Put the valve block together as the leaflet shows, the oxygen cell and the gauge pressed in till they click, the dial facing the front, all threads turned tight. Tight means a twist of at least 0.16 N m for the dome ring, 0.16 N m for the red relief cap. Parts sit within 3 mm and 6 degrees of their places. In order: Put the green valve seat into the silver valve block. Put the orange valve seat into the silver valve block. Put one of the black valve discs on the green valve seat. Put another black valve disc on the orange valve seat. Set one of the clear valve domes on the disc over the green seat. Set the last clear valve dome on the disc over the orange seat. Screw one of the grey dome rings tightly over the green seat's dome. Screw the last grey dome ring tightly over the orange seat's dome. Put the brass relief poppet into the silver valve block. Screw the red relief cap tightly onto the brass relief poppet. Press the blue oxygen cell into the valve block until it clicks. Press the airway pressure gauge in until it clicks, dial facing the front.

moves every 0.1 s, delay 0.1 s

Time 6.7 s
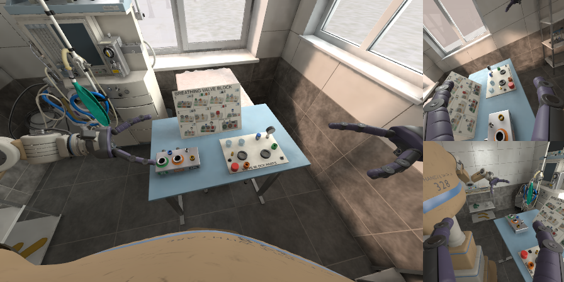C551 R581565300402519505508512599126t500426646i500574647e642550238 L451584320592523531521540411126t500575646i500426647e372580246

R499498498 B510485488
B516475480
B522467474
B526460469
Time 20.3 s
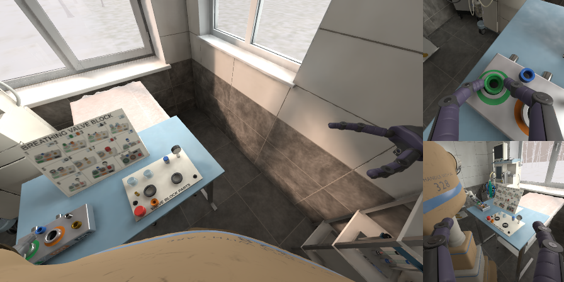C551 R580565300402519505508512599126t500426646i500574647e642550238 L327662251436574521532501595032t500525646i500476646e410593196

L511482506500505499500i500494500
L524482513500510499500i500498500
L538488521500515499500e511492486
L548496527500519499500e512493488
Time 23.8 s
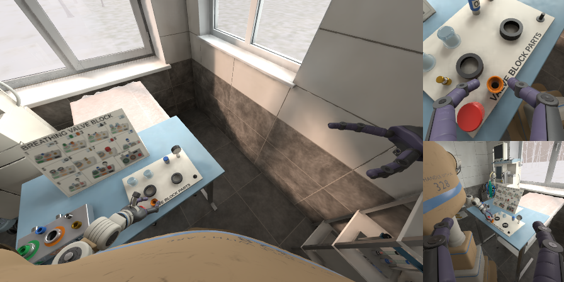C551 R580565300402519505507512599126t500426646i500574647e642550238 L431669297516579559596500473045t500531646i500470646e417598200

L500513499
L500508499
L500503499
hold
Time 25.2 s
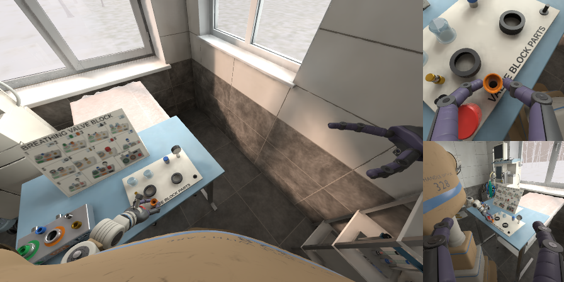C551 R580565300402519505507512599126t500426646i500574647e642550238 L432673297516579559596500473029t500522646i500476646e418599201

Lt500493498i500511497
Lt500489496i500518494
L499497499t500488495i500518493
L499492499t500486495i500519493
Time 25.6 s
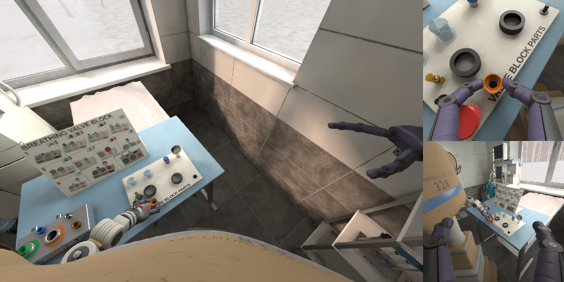C551 R580565300402519505508512599126t500426646i500574647e642550238 L432673297516579559596500473026t500521646i500478646e418599201

L495483498500498500500i500518494
L489472496500495500500
L476468492500490500500
L460471486500483500500
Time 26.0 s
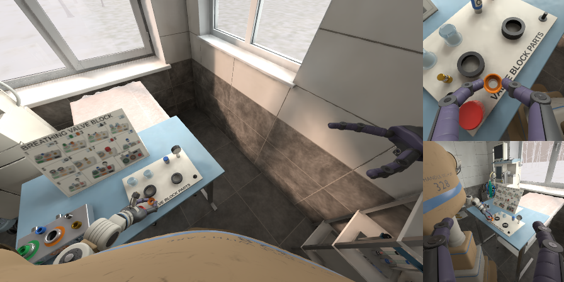C551 R580565300402519505507512599126t500426646i500574647e642550238 L429665295513579559598500478025t500520646i500478646e417596196

L449478482500477500500
L445484481500475500500
L443487481500475500500
L443490481500475500500
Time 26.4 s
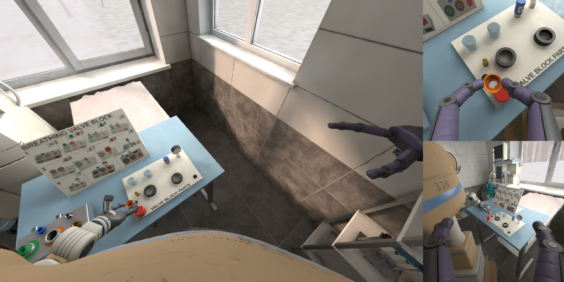C551 R580565300402519505507512599126t500426646i500574647e642550239 L407656288494580560599500511025t500520645i500478646e416589189

L444492481500475500500
L444494480500474501500
L444496479500473501500
L444499478500473501500
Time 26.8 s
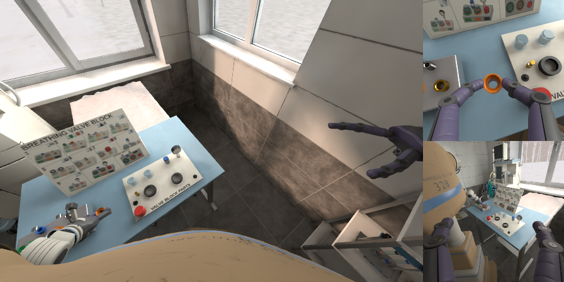C551 R580565300402519505508512599126t500426646i500574647e642550238 L384653280473580554589500546025t500520645i500478646e417586186

L443501477500473501500e494503504
L443503477500474500500e491505507
L445504478500474500500e492508510
L449504480500476501500e493510513
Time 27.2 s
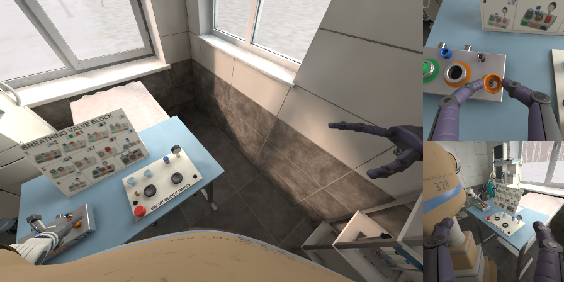C551 R580565300402519505508512599126t500426646i500574647e642550239 L359654270454580540565499576025t500520645i500478646e413588189

L458506483500480501500e493510513
L471507488500486501500
L484506493500492500500
L494503497
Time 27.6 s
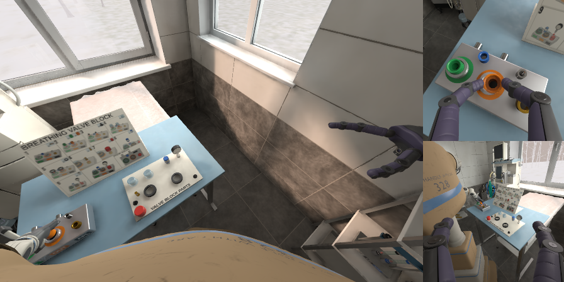C551 R580565300402519505508512599126t500426646i500574647e642550238 L344656263445579527544499590025t500520645i500478646e411591193

hold
hold
hold
hold
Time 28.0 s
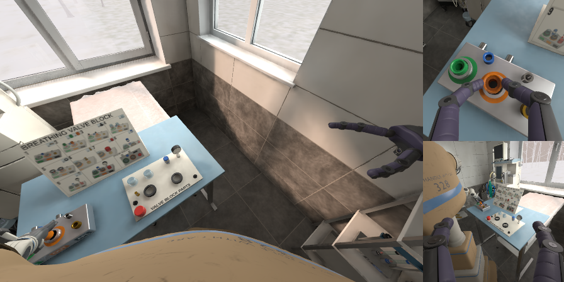C551 R580565300402519505508512599126t500426646i500574647e642550238 L343657263445579526542499591025t500520645i500478646e411592193

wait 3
L500500500
L500502500
L500504500
L500505500
L499505499
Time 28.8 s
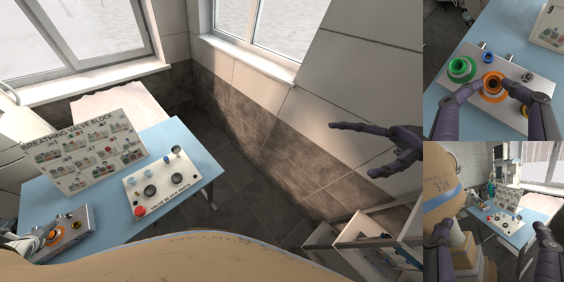C551 R580565300402519505508512599126t500426646i500574647e642550238 L344658263445579526542499591025t500520645i500478646e412592194

L499504499
L500504499
L500505499
L499505500
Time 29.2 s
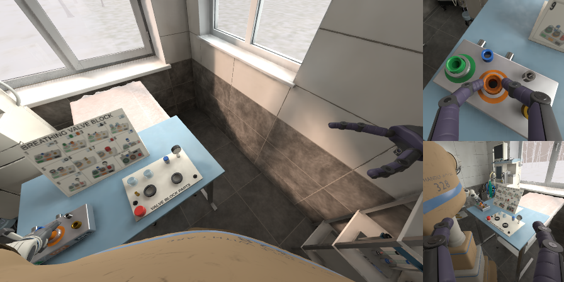C551 R580565300402519505508512599126t500426646i500574647e642550238 L344660263445579526542499591025t500520645i500478646e412593195

L499505500
hold
L499501499
hold
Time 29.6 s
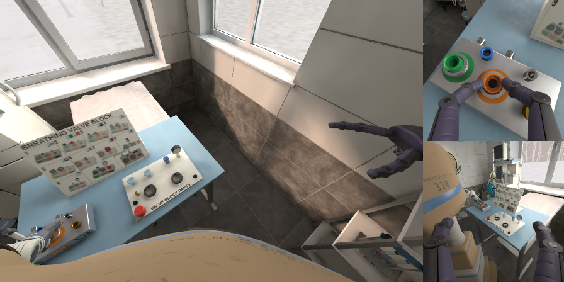C551 R580565300402519505508512599126t500426646i500574647e642550238 L344662263445579526542499591025t500520645i500478646e412593195

L499501499499500500500
hold
L499501498500500500500
hold
hold
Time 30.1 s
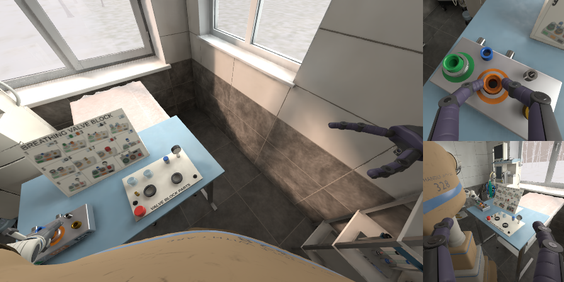C551 R580565300402519505508512599126t500426646i500574647e642550238 L344662263444579526542500591025t500520646i500478646e412593195

Lt500494498i500510497
L499500499499501500500t500499500i500501500
Lt500502500i500498500
L499499499t500503500i500496500
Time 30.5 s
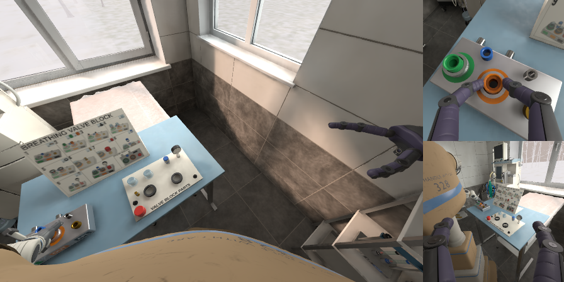C551 R580565300402519505508512599126t500426646i500574647e642550238 L344662263445579526543501590028t500522646i500477646e412593195

L499493499t500507499i500493500
L501486500500501500500t500507500i500493501
L512484506500505499500i500497500e500493493
L526486513499509498500t500501500e502494493
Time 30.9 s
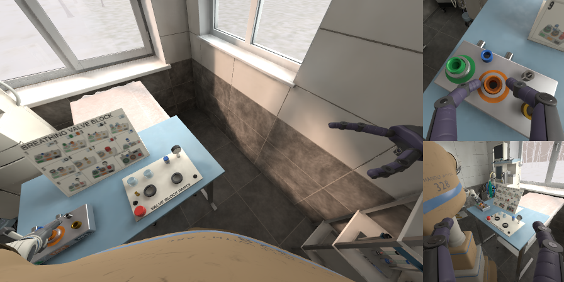C551 R580565300402519505507512599126t500426646i500574647e642550238 L346658264446579527546501589042t500529646i500471647e412592194

L539492520499513498500e505497495
L547499525499515497500e508502498
L552503528499517497500e510505502
L552506527498516497500e511507505
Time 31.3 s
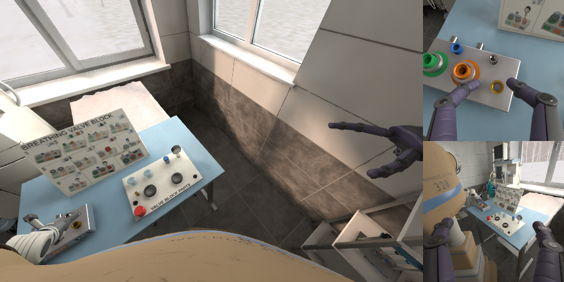C551 R580565300402519505508512599126t500426646i500574647e642550238 L365657275455582536564501577041t500529646i500471646e415592193

L553508527498516498500e512509508
L552509526499516498500
L552510526499516498500
L552511526498516498500
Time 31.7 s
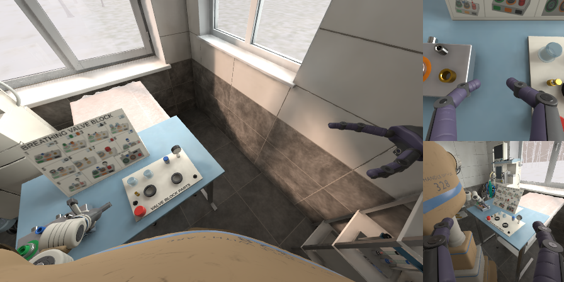C551 R580565300402519505508512599126t500426646i500574647e642550238 L388661287467584543580501561041t500529646i500471646e421597197

L549513525498515498500
L543514522499513498500
L530515515499509499500
L517515508499506499500e500505509
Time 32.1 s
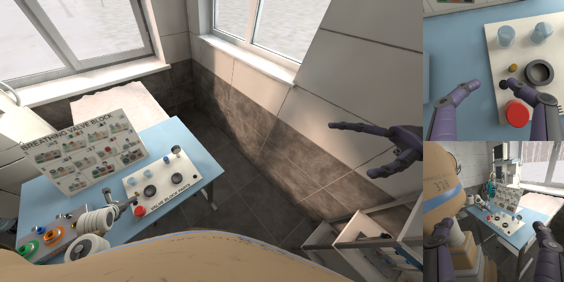C551 R580565300402519505508512599126t500426646i500574647e641550238 L406667296476586546589500545041t500529646i500471646e426602204

L506510502
hold
L499499499
hold
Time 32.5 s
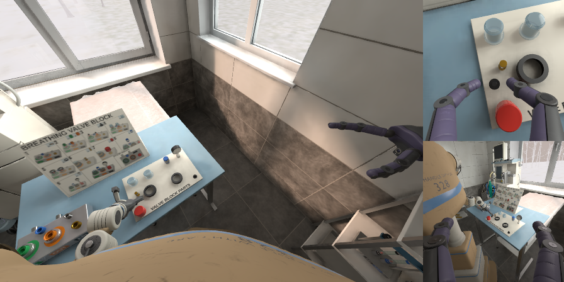C551 R580565300402519505507512599126t500426646i500574647e642550238 L408670297478586546590500543041t500529646i500471646e425602205

hold
hold
hold
L498499499
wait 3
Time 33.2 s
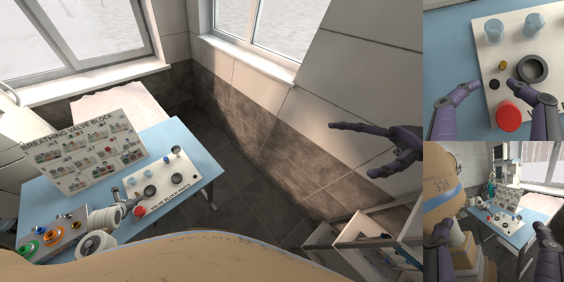C551 R580565300402519505507512599126t500426646i500574647e642550238 L408670297478586546590500543041t500529646i500471646e425602205

L499506499t500489500i500511500
L499512499t500497500i500504500
L499514499t500498500i500503500
L500511499t500496500i500504500
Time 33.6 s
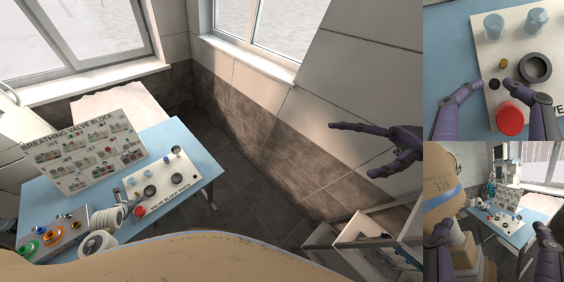C551 R580565300402519505508512599126t500426646i500574647e642550238 L408674297478586546590500543031t500524646i500477646e426603206

L500506498t500496500
L499502498t500496500
Lt500497499i500504499
Lt500492497i500511496
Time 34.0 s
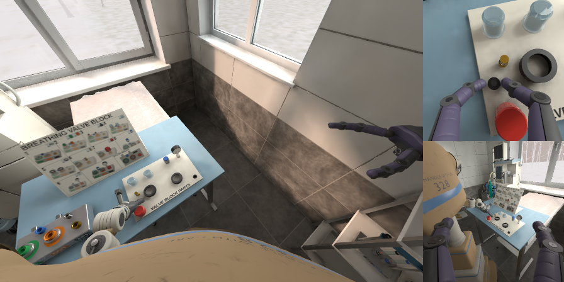C551 R580565300402519505507512599126t500426646i500574647e642550238 L408676297478586546590500543021t500519646i500481646e426603206

Lt500499500i500502500
Lt500499502i500501502
Lt500500502i500500502
Lt500497501i500503501
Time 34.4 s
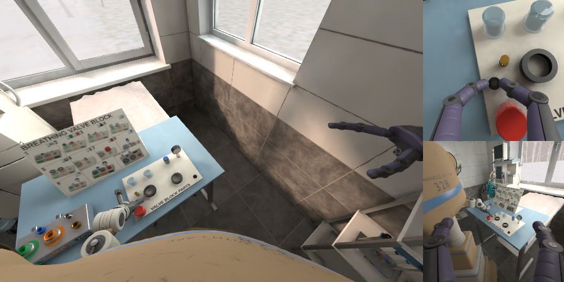C551 R580565300402519505507512599126t500426646i500574647e642550238 L408676297478586546590500543015t500516646i500485646e426603206

Lt500495500i500505500
Lt500495500i500505500
Lt500495500i500505500
Lt500498499i500504499
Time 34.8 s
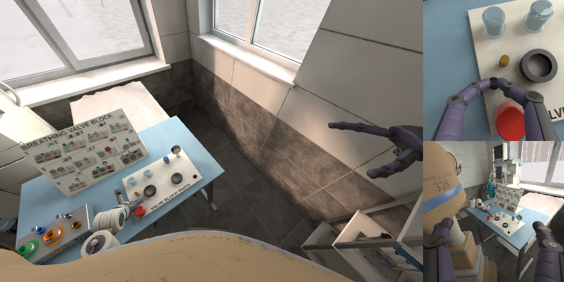C551 R580565300402519505508512599126t500426646i500574647e642550238 L408675297478586546590500543007t500512647i500488647e426603206

Lt500495497i500508496
Lt500492495i500513493
L499499499t500491496
L499494499i500512495
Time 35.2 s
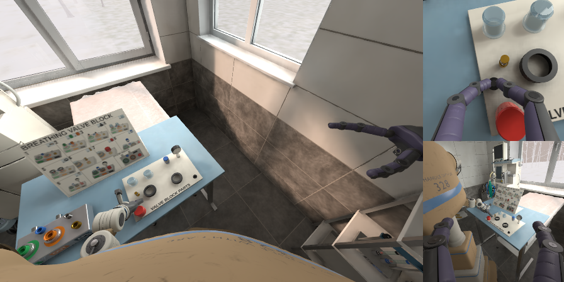C551 R580565300402519505507512599126t500426646i500574647e642550238 L408675297478586546590500543005t500511646i500490646e426603206

L498488499
L490478499501497500500
L479470498501494500500
L464471497501490500500e489498497
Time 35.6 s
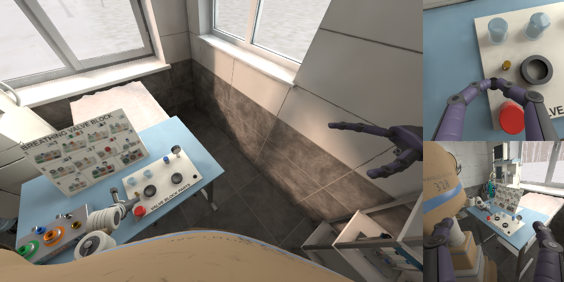C551 R580565300402519505507512599126t500426646i500574647e641550238 L404667296476586546588500547005t500511646i500490646e425602204

L450476496501486500500e487499502
L442480493501482501500e490501505
L441484489500481501500e495503507
L442487482500479500500e499504508
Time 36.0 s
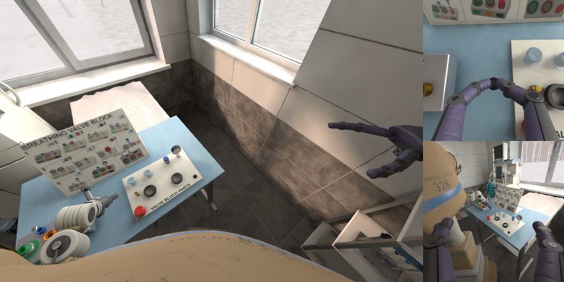C551 R580565300402519505507512599126t500426646i500574647e642550238 L381658293465585539575500566005t500511646i500490646e421602205

L444490475500478500500
L447492468500477500500
L449494463500476500500
L451494461500475500500
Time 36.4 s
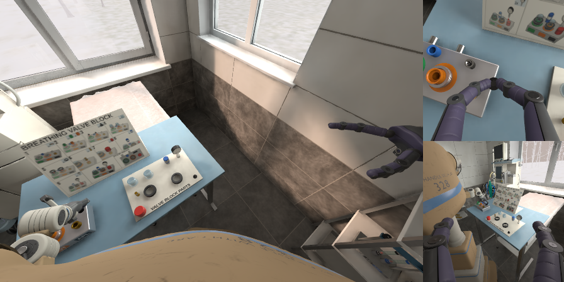C551 R580565300402519505508512599126t500426646i500574647e642550238 L359655281455585526549499587005t500511646i500490646e424604210

L451495459499474500500
L451495458499475500500
L452496459499476500500
L454498462499477500500e476498505
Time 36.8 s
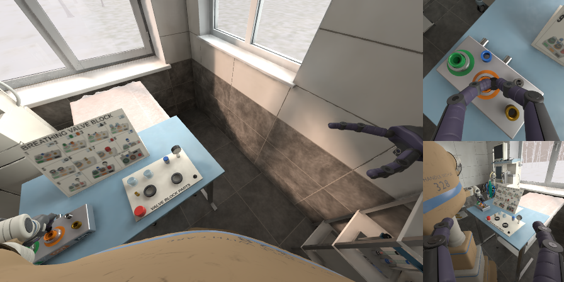C551 R580565300402519505508512599126t500426646i500574647e642550238 L339654263449586508515499599005t500511646i500490646e422606216

L458500465499479501500e472496501
L469504473499484501500e478495499
L481508483500490500500e485496499
L491506493e491497498
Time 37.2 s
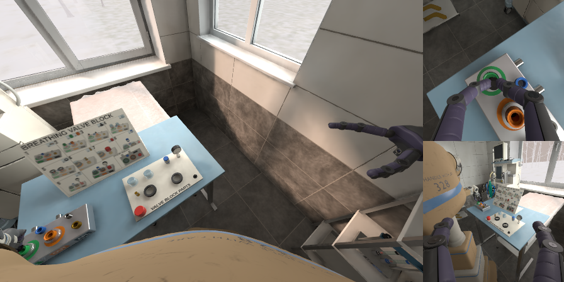C551 R580565300402519505508512599126t500426646i500574647e642550238 L327656252449586496491500600005t500511646i500490646e413605217

Le497499498
hold
hold
hold
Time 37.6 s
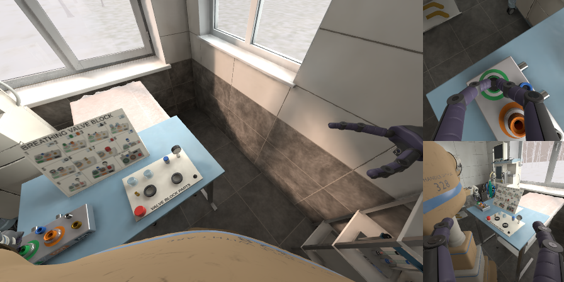C551 R580565300402519505508512599126t500426646i500574647e642550238 L326657251449586495491500600005t500511646i500490646e412605217

hold
L499500499500499500500
L499502499
L499503499
L500504499
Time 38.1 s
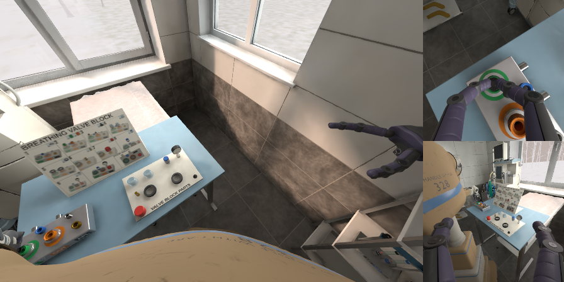C551 R580565300402519505508512599126t500426646i500574647e642550238 L326658251449586495490500599005t500511646i500490646e412604216

L500504499
L500504499
L499503499
hold
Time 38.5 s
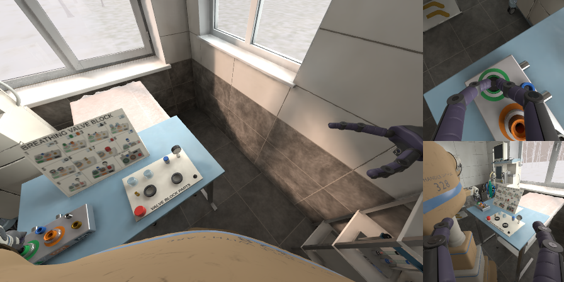C551 R580565300402519505508512599126t500426646i500574647e642550238 L326659251449586495490500599005t500511646i500490646e412604216

hold
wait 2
L500500499
hold
hold
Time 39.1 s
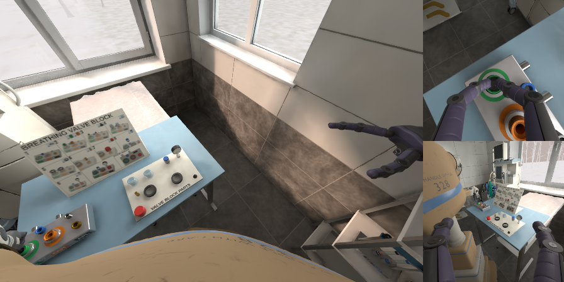C551 R580565300402519505508512599126t500426646i500574647e642550238 L326660251449586495490500599005t500511646i500490646e412604216

L500500498500501500500t500494498i500509497
Lt500498499i500503499
L500499499499501500500t500501500i500499500
L499498499t500503500i500497500
